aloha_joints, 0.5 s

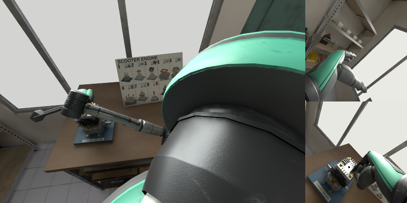R joints 13 15 -25 117 -20 -90 49, 489 -176 217, 21 -9 -97, 87 -44 23, 0, tips 21 44 80, 18 48 125, 6 44 75, -10 40 66, -22 39 60. L joints -1 24 51 130 78 -65 55, 401 388 520, 63 -77 -9, -78 -61 -14, 96, tips 15 12 123, 21 -106 124, 4 -106 125, -13 -107 122, -28 -104 102. Torso joints 445. Base. Head -54 48. Camera 46 -64 643, 39 -55 -74, -81 -58 0
[-0.014, 0.424, 0.889, 2.269, 1.361, -1.138, 0.953, 1.00, 0.015, 0.012, 0.123, 0.021, -0.106, 0.124, 0.004, -0.106, 0.125, -0.013, -0.107, 0.122, -0.028, -0.104, 0.102, 0.228, 0.257, -0.439, 2.041, -0.345, -1.572, 0.853, 0.00, 0.021, 0.044, 0.080, 0.018, 0.048, 0.125, 0.006, 0.044, 0.075, -0.010, 0.040, 0.066, -0.022, 0.039, 0.060, 0.445, 0.000, 0.000, 0.000, -0.948, 0.830]

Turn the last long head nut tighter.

[-0.014, 0.424, 0.889, 2.270, 1.361, -1.137, 0.953, 1.00, 0.015, 0.012, 0.123, 0.021, -0.106, 0.124, 0.004, -0.106, 0.125, -0.013, -0.107, 0.122, -0.028, -0.104, 0.102, 0.271, 0.367, -0.400, 1.986, 0.032, -1.299, 0.545, 0.01, 0.021, 0.045, 0.080, 0.017, 0.048, 0.124, 0.006, 0.043, 0.075, -0.010, 0.040, 0.066, -0.022, 0.039, 0.060, 0.445, 0.000, 0.000, 0.000, -0.948, 0.830]
